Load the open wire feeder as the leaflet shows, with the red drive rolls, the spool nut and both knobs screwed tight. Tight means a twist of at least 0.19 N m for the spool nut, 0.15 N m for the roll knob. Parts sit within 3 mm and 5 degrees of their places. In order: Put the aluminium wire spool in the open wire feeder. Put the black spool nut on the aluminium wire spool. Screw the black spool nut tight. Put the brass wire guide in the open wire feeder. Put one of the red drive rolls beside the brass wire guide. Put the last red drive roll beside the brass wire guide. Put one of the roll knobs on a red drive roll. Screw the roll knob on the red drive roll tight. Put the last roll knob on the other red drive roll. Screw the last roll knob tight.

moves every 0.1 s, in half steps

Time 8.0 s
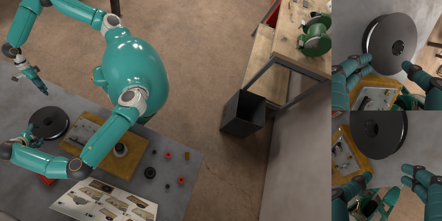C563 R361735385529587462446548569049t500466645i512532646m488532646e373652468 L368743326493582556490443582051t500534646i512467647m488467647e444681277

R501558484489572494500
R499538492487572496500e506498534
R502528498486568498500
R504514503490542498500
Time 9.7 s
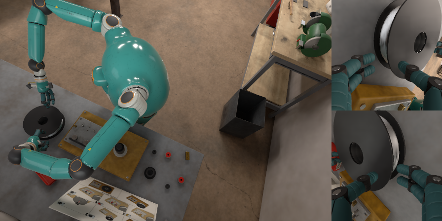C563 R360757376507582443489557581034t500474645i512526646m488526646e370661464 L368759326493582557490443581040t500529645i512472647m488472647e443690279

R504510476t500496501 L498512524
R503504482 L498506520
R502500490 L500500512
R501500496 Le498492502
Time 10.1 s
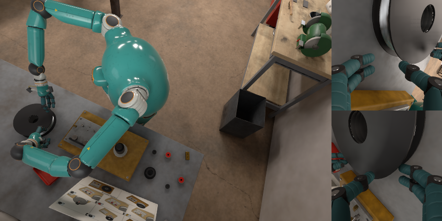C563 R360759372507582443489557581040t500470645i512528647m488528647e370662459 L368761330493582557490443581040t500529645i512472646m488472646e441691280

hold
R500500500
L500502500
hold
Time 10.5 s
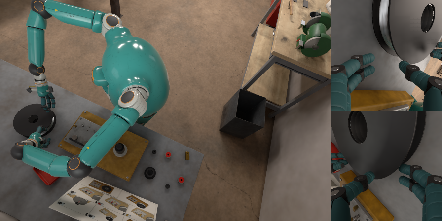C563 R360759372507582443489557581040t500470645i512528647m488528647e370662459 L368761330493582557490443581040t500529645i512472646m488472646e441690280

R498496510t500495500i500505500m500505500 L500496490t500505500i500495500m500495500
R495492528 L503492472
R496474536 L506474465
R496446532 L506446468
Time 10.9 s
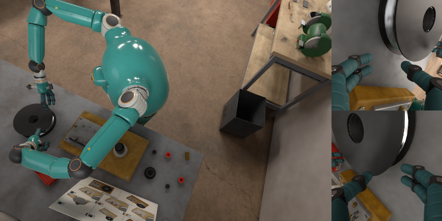C563 R360757376507582443489557581048t500467645i512532647m488532647e371660464 L368759326493582557490443581048t500533645i512468646m488468646e443689278

R496434522 L504434478
R498444512 L502442488
R499464506 L501464494
R500484502 L498482498
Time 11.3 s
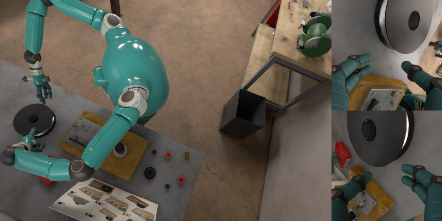C563 R359744380507582443489558581050t500466645i512533647m488533647e373653471 L369746322492582557490443581050t500534645i512467646m488467646e445683277

R500496500
L500500500
hold
R492500501t500501500i500499500m500499500 L494502501t500499500
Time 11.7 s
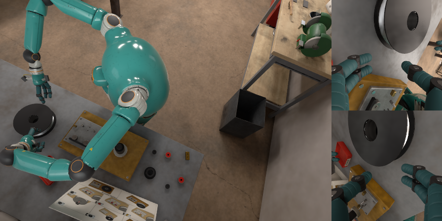C563 R359743380507582443489557581050t500466645i512533647m488533647e374653471 L369746322493582557490443581050t500534645i512467646m488467646e445683276

R479502502t500507499i500494499m500494499 L479502502t500493499i500505499m500505499
R465502504t500503500i500496500m500496500 L464502506t500497500i500503500m500503500
R455502504t500506499i500495499m500495499 L454502510t500495500i500505500m500505500
R449504503t500513497i500490498m500490498 L447504511t500487497i500511498m500511498
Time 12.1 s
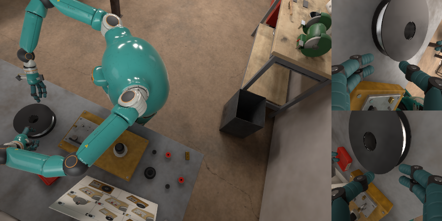C563 R351744381507582443489557581038t500472645i512527646m488528646e372657472 L360746323493582557490443581040t500528645i512472646m488472646e439685281

R440508504t500500501i500501500m500500501e491530494 L441510512t500498500i500501500m500501500
R443522502t500496501i500503501m500503501 L443522512t500504501i500498501m500498501
R458540499 L456540510500500500500
R474550495500502500500m500502500 L472550511
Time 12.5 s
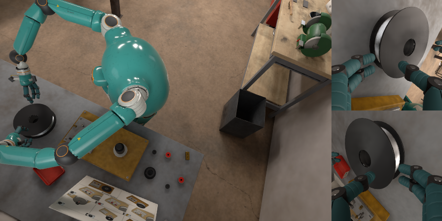C563 R340750381507582443490557581040t500471645i512528646m488528647e370666470 L349753326493582557490442581040t500529645i512472646m488472646e427690291

R492552490 L488554512
R501540482 L495544517
R502526476 L498528524
R503514474 L497514526
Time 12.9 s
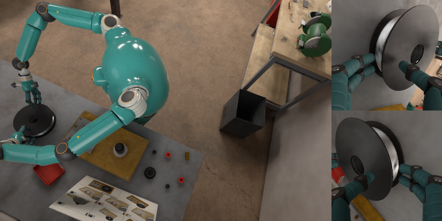C563 R340758377507582443490557581041t500471645i512528647m488528647e369672466 L348761330493582557490443581041t500529645i512472647m488472647e425695295

R504506478 L496504522
R502500486 L498500514
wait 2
L500500500
hold
Rt500504500i500495500m500495500 Lt500495500i500505500m500505500
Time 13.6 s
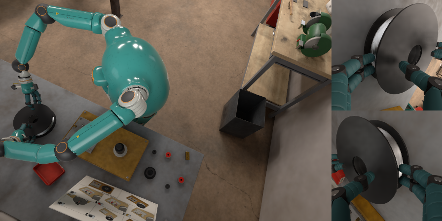C563 R340758375507582443490557581041t500471645i512528647m488528647e369673463 L348761332493582557490443581041t500529645i512472647m488472647e424695296

hold
Rt500504500i500495500m500495500 Li500505500m500505500
Rt500504500i500495500m500495500 Lt500496500i500505500m500505500
Rt500504500i500495500m500495500 Lt500496500i500505500m500505500
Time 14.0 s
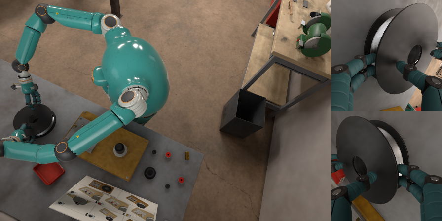C563 R340758375507582443490557581030t500475645i512522647m488523647e369673463 L348761332493582557490443581030t500524645i512478647m488478647e424695296

Rt500504500i500495500m500495500 Lt500496500i500505500m500505500
Rt500504500i500495500m500495500 Lt500496500i500505500m500505500
Rt500504500i500499500m500500499 Lt500496500i500505500m500505500
Rt500504501i500501500m500501500 Lt500496500i500505500m500505500
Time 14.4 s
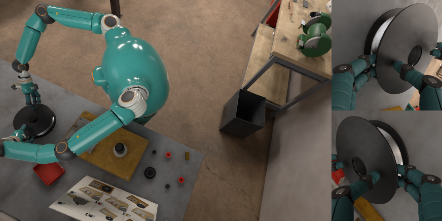C563 R340759375507582443490557581021t500480645i512519647m488519647e369673463 L348761332493582557490443581019t500519645i512482647m488484647e424695296

Rt500504501 Lt500496500i500500499m500505500
Rt500505500 Lt500500501i500502499m500501500
Rt500506500 Lt500496498i500506498m500504498
Rt500506500 Lm500505498
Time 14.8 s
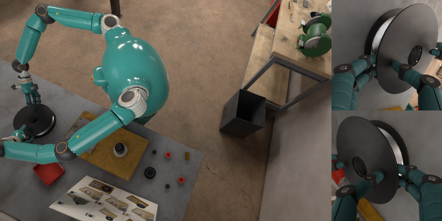C563 R340758375507582443490557581016t500487646i512520647m488521647e369673463 L348761332493582557490443581015t500516645i512484646m488485647e424695296

Rt500505500 Lt500494498i500507499m500506498
Rt500504498i500495499m500495499 Li500507498m500506498
Rt500512493i500487496m500487496
Rt500520489i500481493m500481493 Li500508498m500506498
Rt500521488i500481492m500480492
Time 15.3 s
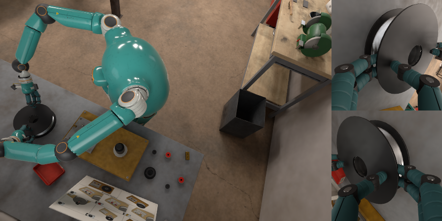C563 R340758374507582443490558581009t500492643i512518647m488519647e369673463 L348761332493582557490443581013t500515645i512484647m488486647e424695296

R500494500t500519490i500480492m500480492 L499494504
R500484500 L499484504t500495498i500508497
R500468502t500516492i500479491 L501468506t500495498i500509497m500507497
R499450506t500513493m500478490e506458503 L501448508i500510496m500510496
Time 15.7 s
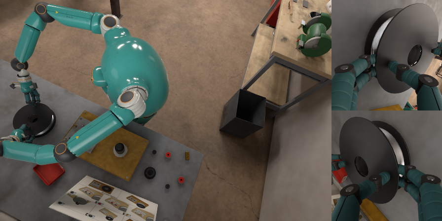C563 R340755375507581442490558581005t500497641i512519647m488519647e369672465 L348758333493582557490443581010t500511643i512483648m488484647e425694295

R500436514502498500500e508454510 L501432516500498502500i500513495m500513495
R497428528504494501500 L505422527500496500500t500498500e504452489
R495428538504494501500t500511495i500477490 L505422540500494500500t500497499i500514494m500514494e504452489
R494428548504494501500 L505422550500494500500m500514494e501454492
